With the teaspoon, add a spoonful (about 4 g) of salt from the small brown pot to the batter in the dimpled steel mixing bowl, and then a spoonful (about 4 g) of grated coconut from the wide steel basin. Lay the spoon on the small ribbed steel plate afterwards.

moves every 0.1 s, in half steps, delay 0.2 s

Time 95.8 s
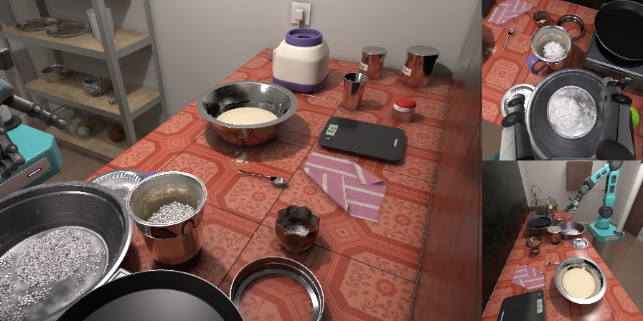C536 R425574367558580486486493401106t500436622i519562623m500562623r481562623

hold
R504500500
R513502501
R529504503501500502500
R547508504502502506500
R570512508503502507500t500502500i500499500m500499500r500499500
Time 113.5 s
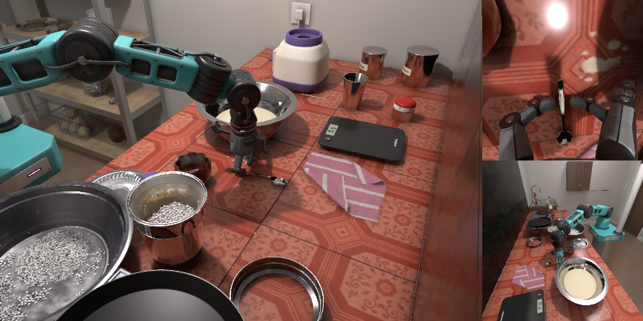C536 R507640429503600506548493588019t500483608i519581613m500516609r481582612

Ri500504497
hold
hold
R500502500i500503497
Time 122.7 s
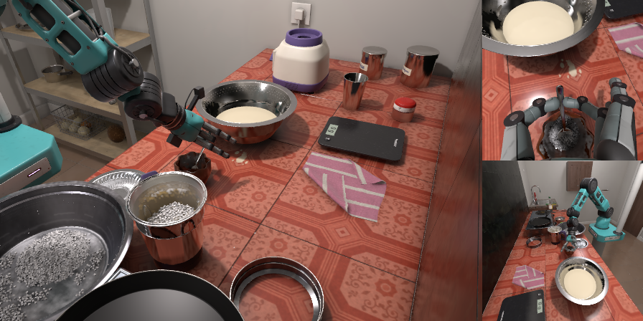C536 R484621435546578542576490435003t500489608i519570620m500507609r481570620

R508506510475500519500
R509506511474500520500
R510506513473500518500
R511508515472500520500
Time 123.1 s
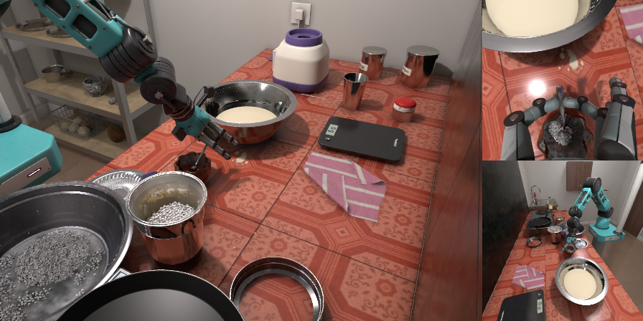C536 R485623436535590527577488438003t500489608i519570620m500507609r481570620

R509508516470500521500
R508506514470500521500
R508502510468500522500
R508500508468500522500
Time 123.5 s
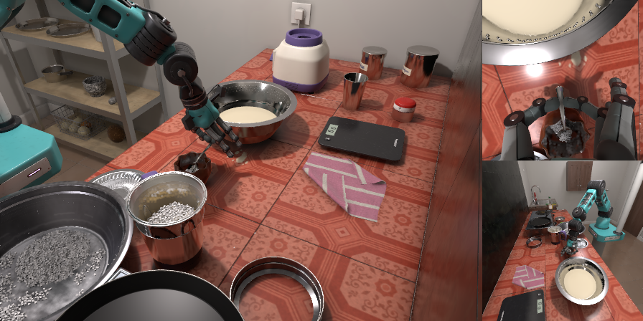C536 R486625439522597507579487440003t500489608i519570620m500507609r481570620

R506496508468500522500
R505494507470500521500
R502494506476500516500t500503499m500494496r500499500
R499494503485500511500
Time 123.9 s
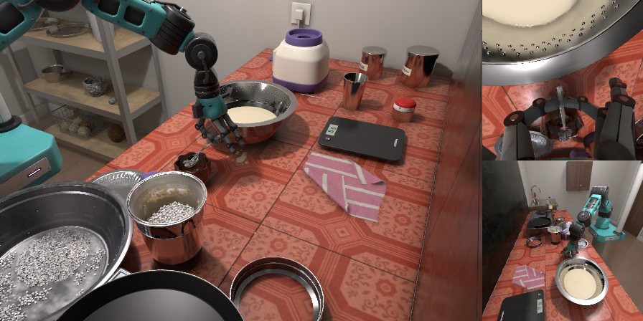C536 R488624440505599484581486443003t500489608i519570620m500507609r481570620

R498496501492500506500
hold
hold
hold
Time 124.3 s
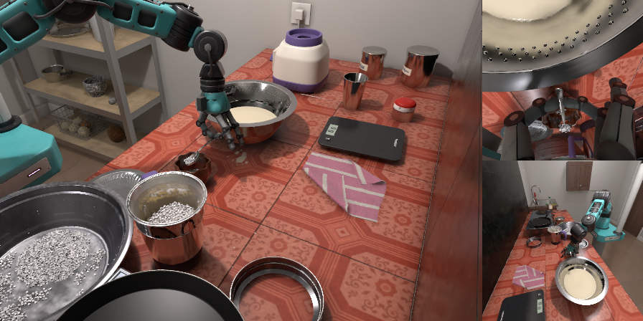C536 R487623440499597475582487445004t500488608i519570620m500506609r481569620

hold
hold
hold
hold
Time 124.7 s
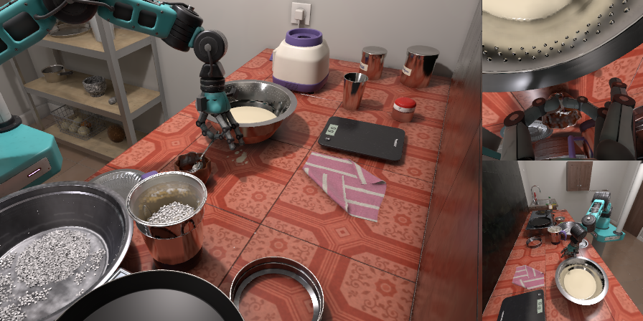C536 R487623440499597475582487445003t500488609i519570620m500506609r481569620

hold
hold
R502500499504500498500
R501500497510498494500
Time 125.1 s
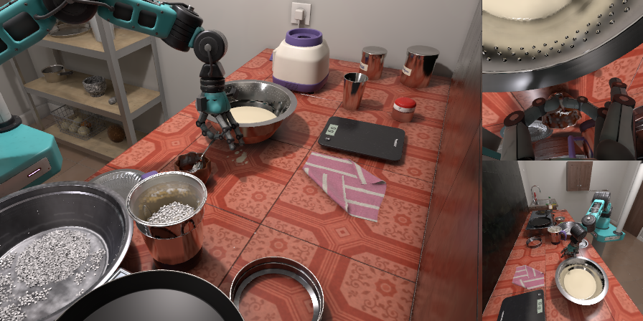C536 R487623440499597475582487445003t500488609i519570620m500506609r481569620

R499500498517496489500
R497500499522496484500
R499500498525496483500t500504497m500495498
R499500498527496482500
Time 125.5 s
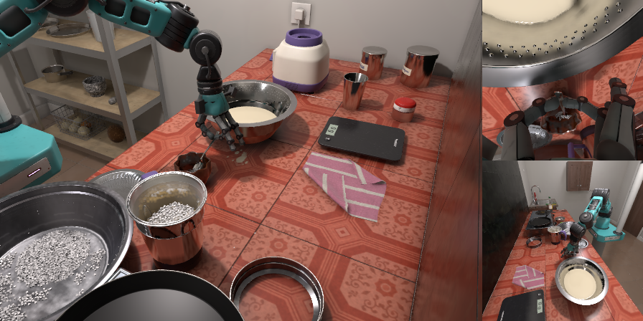C536 R488623440505598483582487445003t500488609i519570620m500506608r481569620

R499500498527496482500
R497500499527496482500
R500500500525496483500
R500502500524496486500
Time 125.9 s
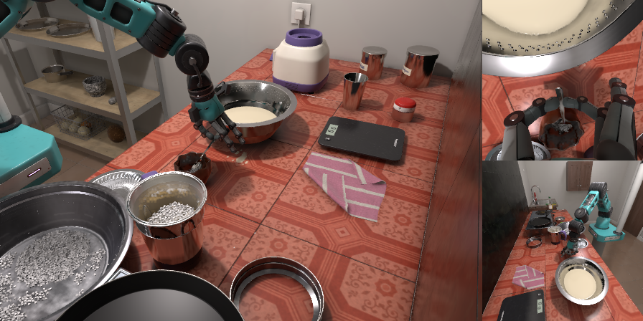C536 R488623440518598503582486445003t500488608i519570620m500506609r481569620

R499502498519498488500
R499500498514498492500
hold
R500500500504500498500
